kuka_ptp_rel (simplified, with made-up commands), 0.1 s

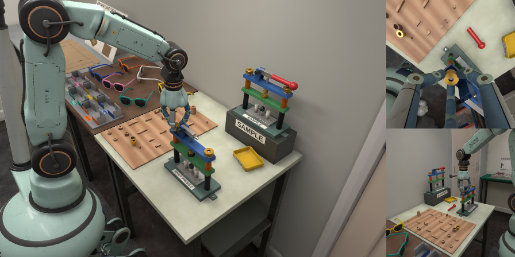R joints 12 -4 117 3 57 61, 346 -73 187, 0 0 -100, 27 -96 0, 23, tips 0 -19 146, 17 11 146, -17 10 146. Torso joints 192. Base. Camera -127 -754 813, 50 61 -61, 78 -63 0

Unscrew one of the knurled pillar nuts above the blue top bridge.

PTP_REL {A1 -0.05, A2 0.02, A3 -0.02, A4 -0.03, A5 0.01, A6 0.07}
GRIP(21.1)
SET_thumb({thumb_x 0.0, thumb_y -9.1, thumb_z 3.6})
SET_index({index_x 10.3, index_y 7.3, index_z 5.6})
SET_middle({middle_x -10.9, middle_y 5.8, middle_z 5.6})
